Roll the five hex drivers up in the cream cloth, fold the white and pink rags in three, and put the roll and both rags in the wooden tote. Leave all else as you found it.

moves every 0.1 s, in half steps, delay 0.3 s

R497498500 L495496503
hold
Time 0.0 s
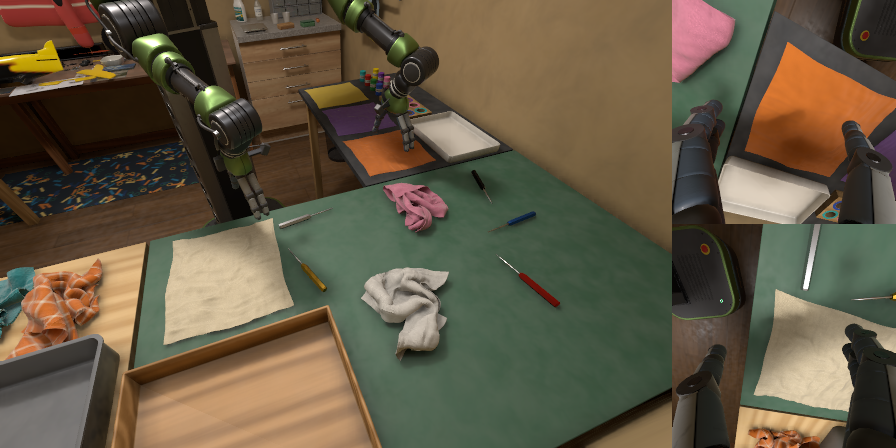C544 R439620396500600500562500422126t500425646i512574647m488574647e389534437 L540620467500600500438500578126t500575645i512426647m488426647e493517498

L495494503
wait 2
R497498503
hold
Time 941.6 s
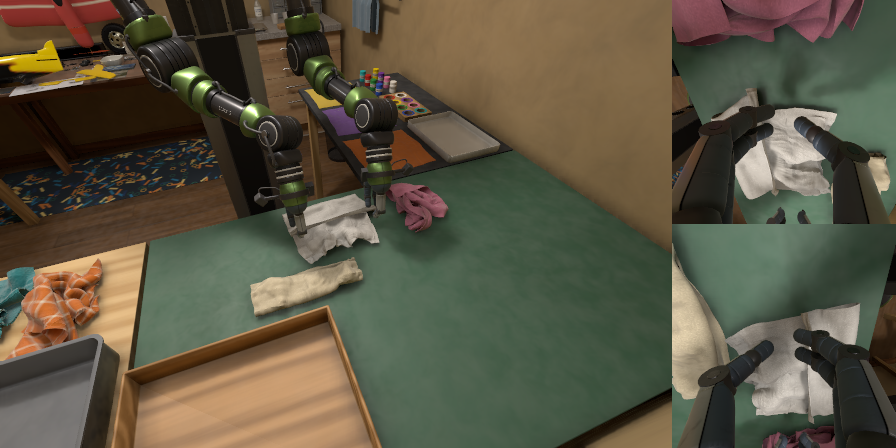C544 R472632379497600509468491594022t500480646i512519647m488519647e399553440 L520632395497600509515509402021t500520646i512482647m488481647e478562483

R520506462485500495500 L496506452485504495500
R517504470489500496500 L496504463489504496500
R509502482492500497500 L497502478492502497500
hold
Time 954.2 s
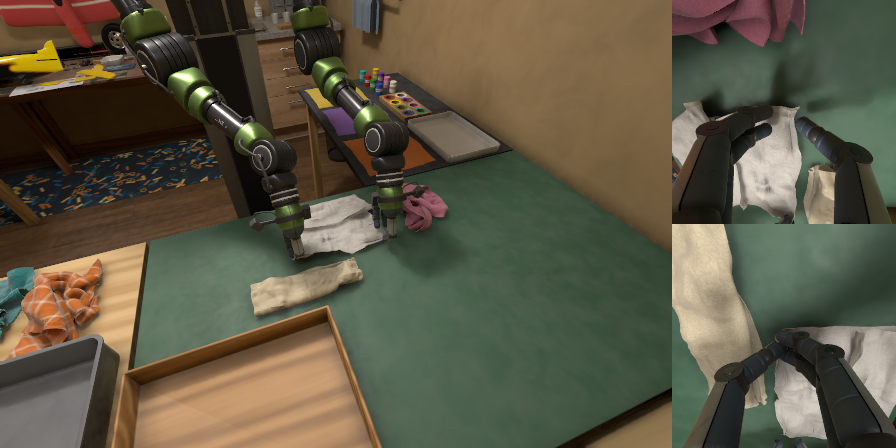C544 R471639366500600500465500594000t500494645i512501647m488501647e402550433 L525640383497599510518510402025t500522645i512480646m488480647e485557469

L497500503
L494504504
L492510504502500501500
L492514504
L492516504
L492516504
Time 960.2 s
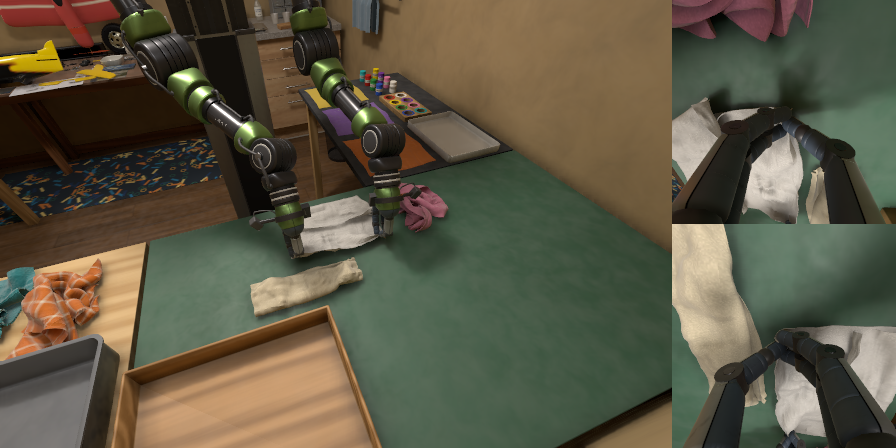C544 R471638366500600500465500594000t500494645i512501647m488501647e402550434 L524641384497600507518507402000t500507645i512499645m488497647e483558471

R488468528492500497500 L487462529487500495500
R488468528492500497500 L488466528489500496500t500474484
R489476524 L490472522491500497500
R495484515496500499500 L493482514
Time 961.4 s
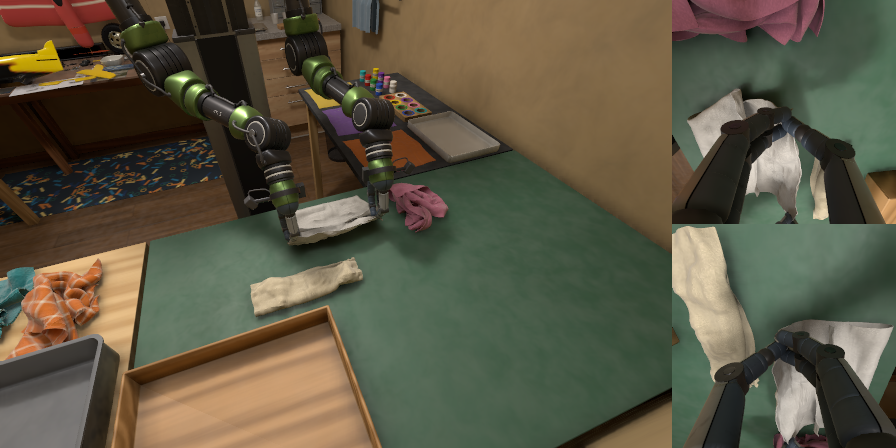C544 R469631372502600493465507593000t500495645i512501647m488501647e393557443 L522631391502600494518493402000t500507645i512499645m488497647e476563486

R485478537491500497500 L494480540491500495500
R480480544489500496500 L490478545489500496500
R481482548489500496500 L487482548489500496500
R481488548491500497500 L484488552491500497500
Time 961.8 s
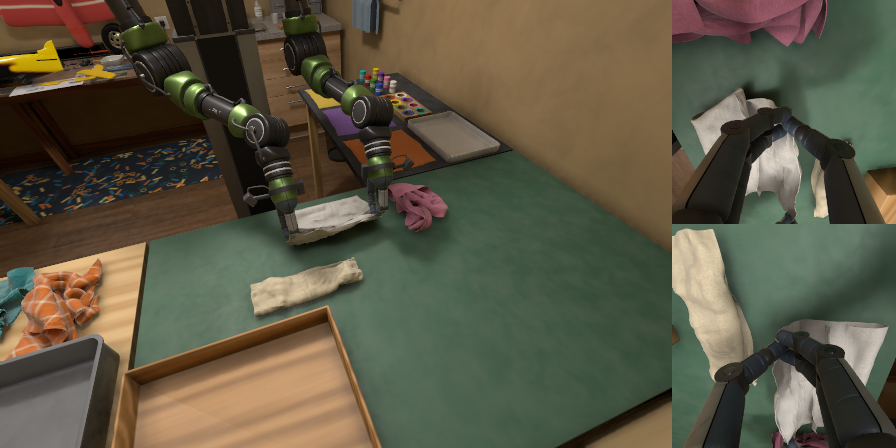C544 R468629374503600492465509593000t500495645i512501647m488501647e391558445 L522630393503600491518491402000t500507645i512499645m488497647e474563489

R482492551491500497500 L484494552491500497500
R483500549492500497500 L484500552492500497500
R483506549492500497500 L483504549492500497500
R481512546492500497500 L483510547492500497500
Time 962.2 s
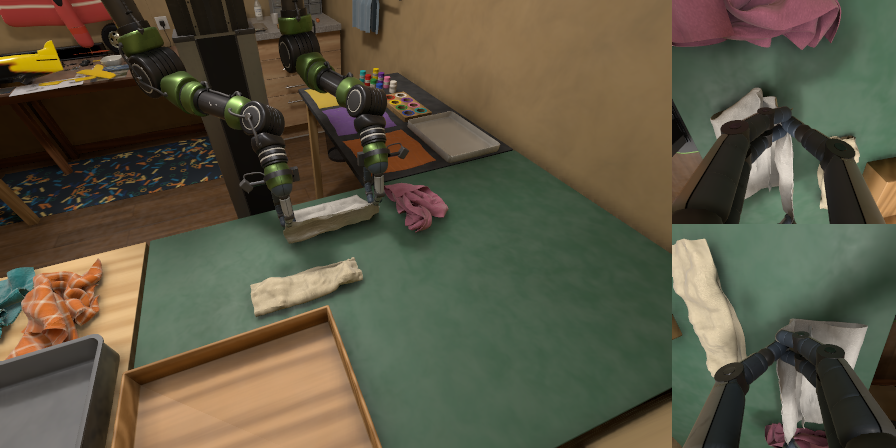C544 R465626382505599485465515592000t500495645i512501647m488501647e384561452 L520627400505599485518485403000t500507645i512499645m488497647e469564498

R482514545491500497500 L484514545491500495500
R484514539 L486516540492500497500
R489512532494500498500 L489512532494500498500
R493508519 L493506519496500499500
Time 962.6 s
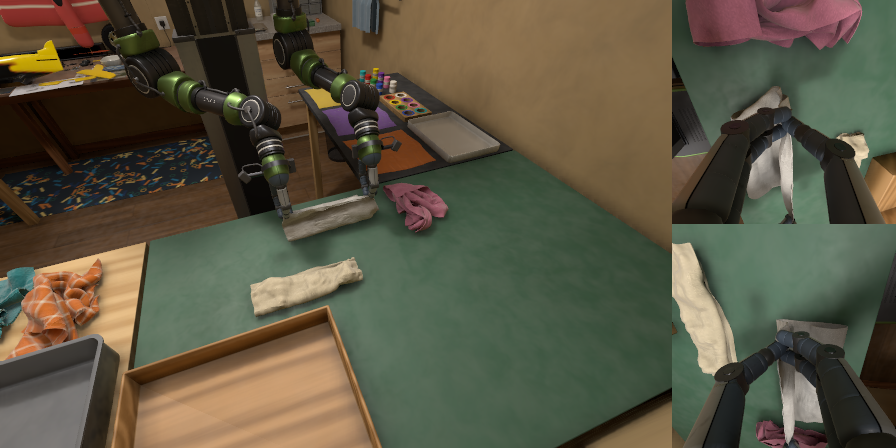C544 R463627389506598481465520592000t500495645i512501647m488501647e378563457 L518627408506598481518480404000t500507645i512499645m488497647e464564507

hold
hold
R497500501
hold
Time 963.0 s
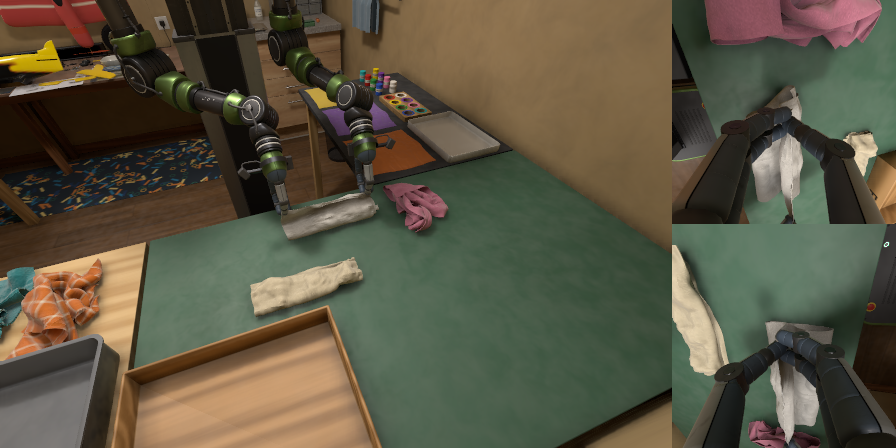C544 R461629395508597477466524591000t500495645i512501647m488501647e374564460 L516629413507597477518476404000t500506645i512499645m488497647e460564512

hold
R495504507498500499500 L495504507498500499500
R495510513496500499500 L493510513496500499500
R493518521494500498500 L491518520494500498500
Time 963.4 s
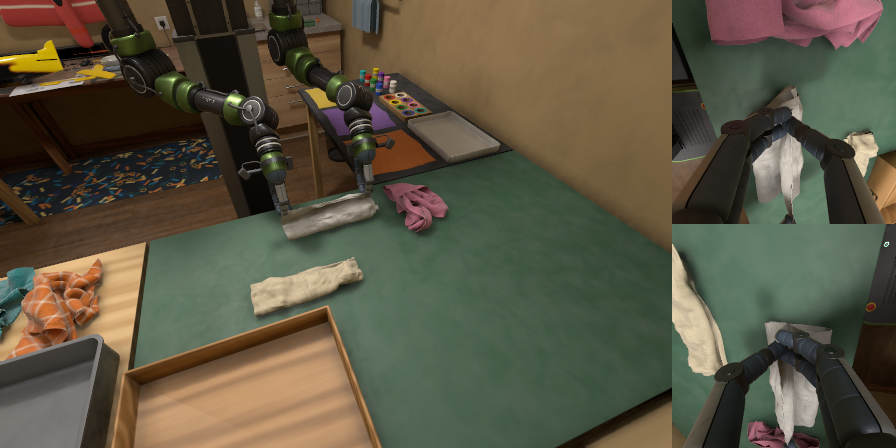C544 R461630395508597477466524591000t500495645i512501647m488501647e374564460 L516630414508597477517476404000t500506645i512499645m488497647e459564512

R493522527492500497500 L489524526492500497500
R490526528492500497500 L488526528492500497500
R491526526492500497500 L489526526492500497500
R493524521494500498500 L491524520
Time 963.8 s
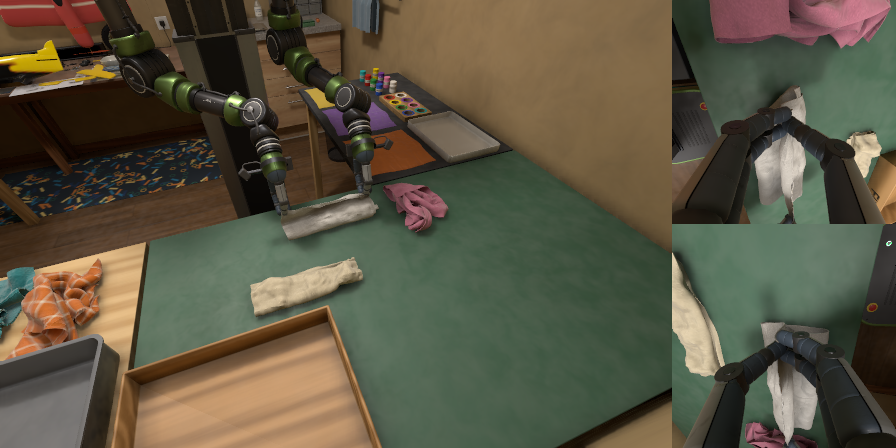C544 R460631397508597475466526590000t500495645i512501647m488501647e373564461 L515632415508597475517474405000t500506645i512499645m488497647e458563514

R494522517494500498500 L492522516494500498500
R495522513 L495522515
R495522513496500499500 L495522515497500497500
R496518511496500499500 L496518511
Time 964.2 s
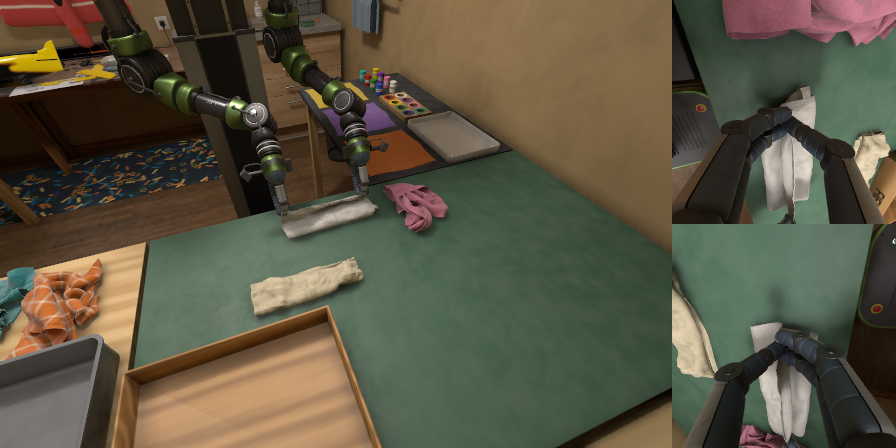C544 R459636401509595472466530589000t500495645i512501647m488501647e370564462 L514636419509595472517470406000t500506645i512499645m488497647e456562517

R495514509 L495512509496500499500
R496508505 L496508505498500499500
hold
L499500502
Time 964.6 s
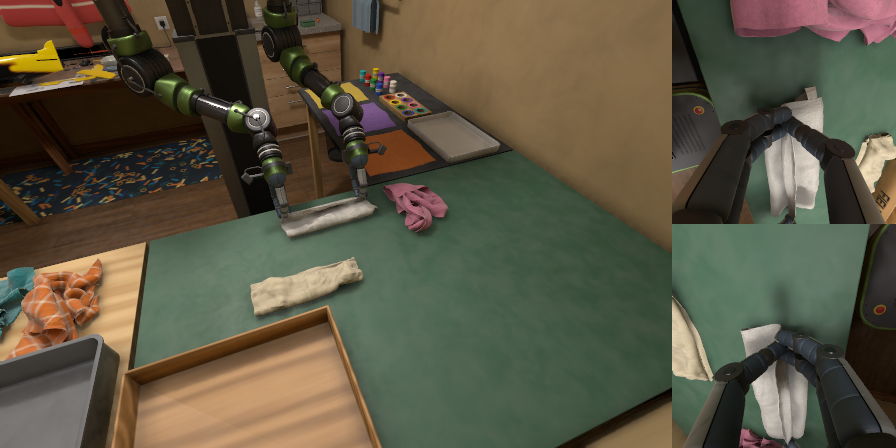C544 R458639402510595469466532588000t500495645i512501647m488501647e370564463 L513639421511595470517469407000t500506645i512499645m488497647e454562518

hold
R499498502
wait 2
R498500506498500499500 L499500504
R497502508496500499500 L496502505
R495506513494500498500 L495504507
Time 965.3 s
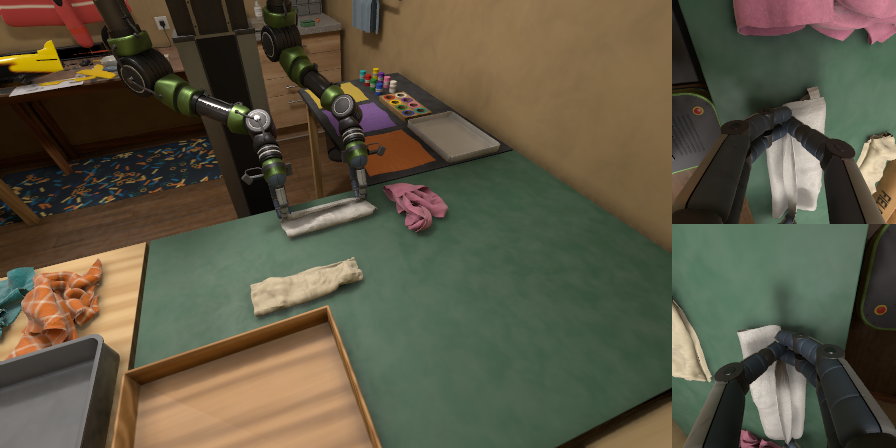C544 R458640403510595469466532588000t500495645i512501647m488501647e370564463 L513640421510595469517468407000t500506645i512499645m488497647e454562518

R494506517492500497500 L495506509502500501500
R493508521491500497500 L494506511
R493508521491500497500 L493506513
R493508519491500495500 L494506511502500501500
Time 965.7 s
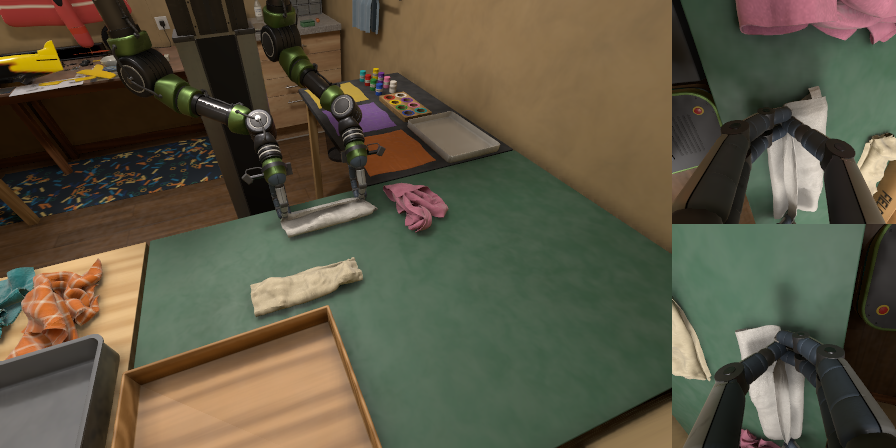C544 R458641404511594467467534588000t500495645i512501647m488501647e369564463 L513641422510595469517468407000t500506645i512499645m488497647e454562518

R495506513 L497504509
R497502509496500499500
hold
L497500503
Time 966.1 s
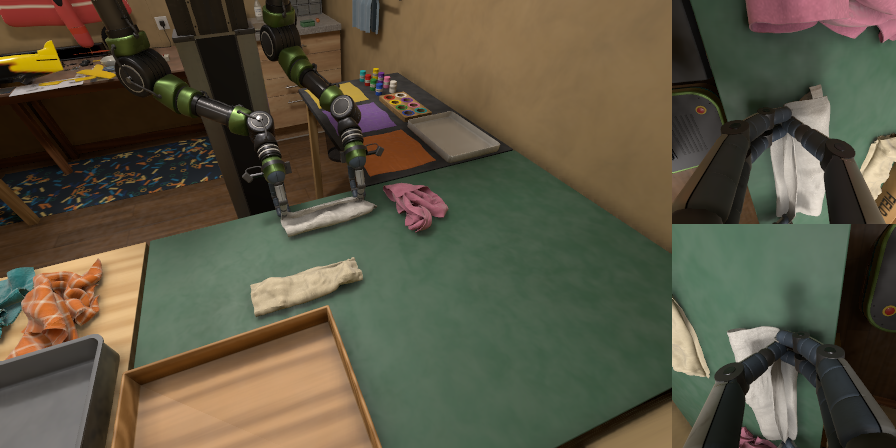C544 R457642407513592463467540586000t500495645i512501647m488501647e368564464 L512642424510595470517469406000t500506645i512499645m488497647e453562519

R497500501 L497500501
hold
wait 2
Rt500525484m500479488 Li500517490
R500498500502500501500t500517490i500488492m500487492 L499498502502500501500t500483490i500509494m500514491
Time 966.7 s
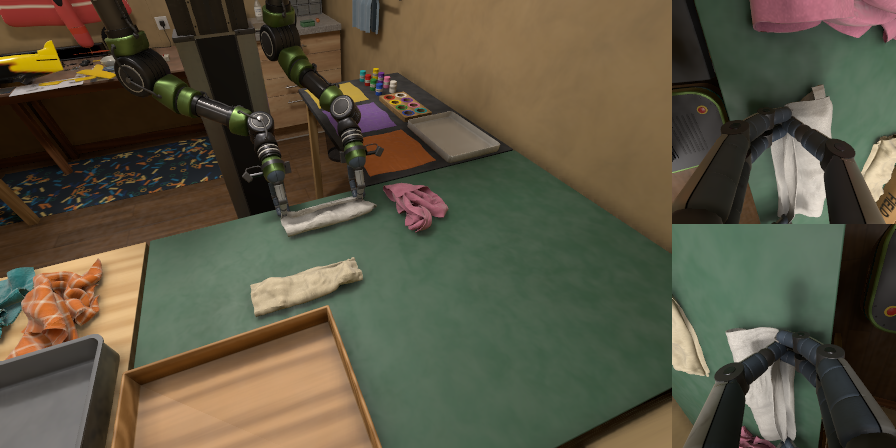C544 R457642408513591462467540585000t500495645i512501647m488501647e367564464 L512642424510595471517469406000t500506645i512499645m488497647e453562519

Rt500499497i500505498m500504498 Lt500500497i500494499m500498497
R500496500504500501500t500487500i500513499m500513499 L499496502504500501500t500512500i500485501m500487499
R500496500506500502500t500484501i500516500m500516500 L499496502504500501500t500514502i500483502m500484500
Rt500484502i500517501m500517501 L499496502504500501500t500514503i500486502m500485501
R497496501506500502500t500494501i500509501m500509501 L497496501504500501500t500506501i500493501m500493501
R497496501506500502500i500503501m500503501 L497496501504500501500t500501500i500498500m500498500
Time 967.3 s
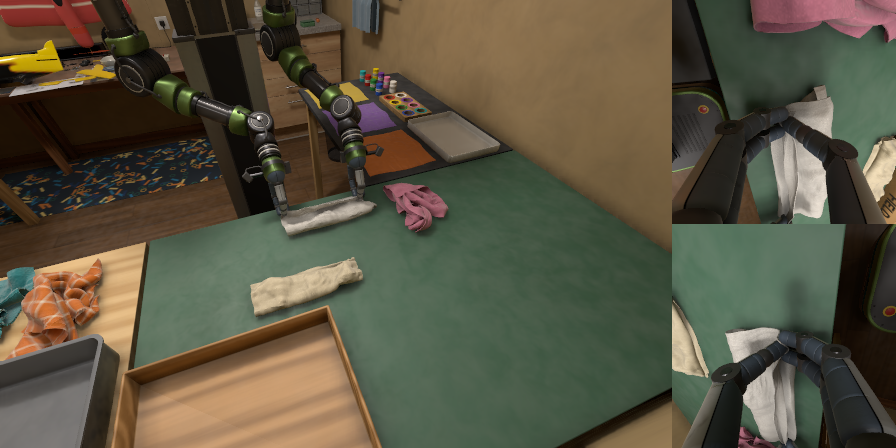C544 R457642407512592463467539586000t500492643i512505645m488505645e367564464 L512642424509595472517470406000t500508643i512494645m488494646e453562519

R498496506508500503500t500502500 L496496505506500502500
R497496508512500502500 L495496509510500501500
R495496513515500505500 L493496514514500503500
R493496519517500506500 L491496520515500505500
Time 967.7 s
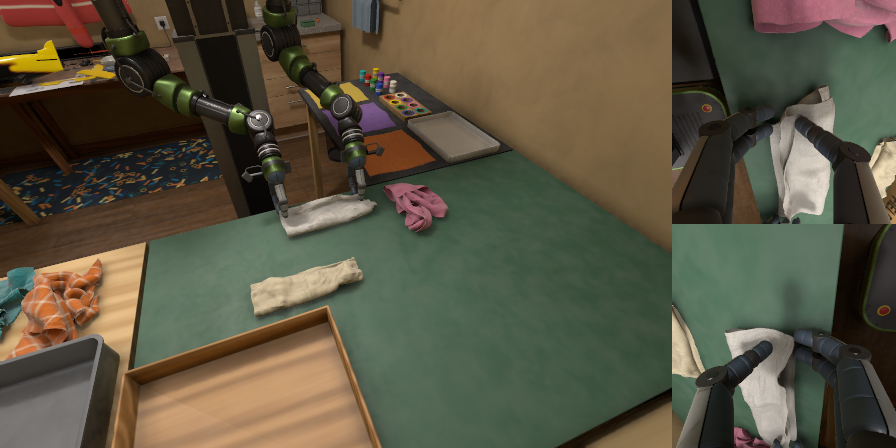C544 R457642408511593466467536587023t500479645i512519646m488520646e367564464 L512642424508596474517473405023t500521646i512481647m488481647e454562519

R492496523519500507500 L490496522515500505500
R494496523519500507500 L489496526517500506500
R494496523521500507500 L489496526517500506500
R494494523521500507500 L489496526517500506500
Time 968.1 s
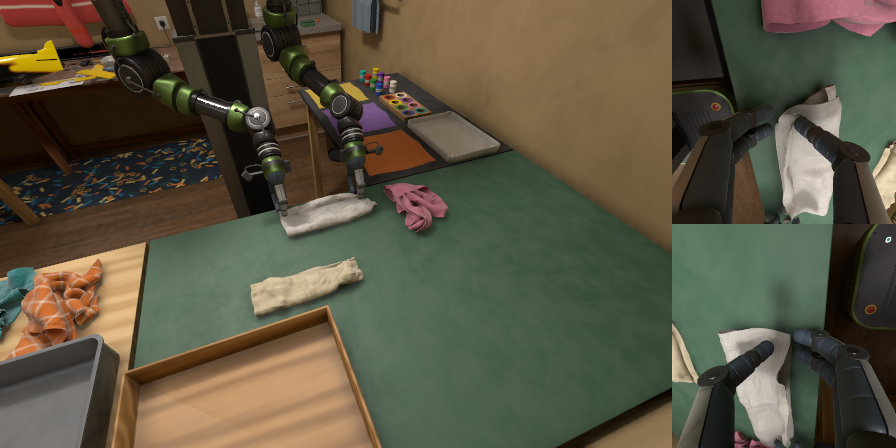C544 R456641409509596473466529590021t500480645i512519647m488519647e367564464 L511641426507598480518479404022t500520646i512481647m488481647e454562519

R495492521520500505500 L492494523517500506500
R495488520518500504500 L493488519515500505500
R495480513514500503500 L495480515514500503500
R495474509511500504500 L496474511510500501500
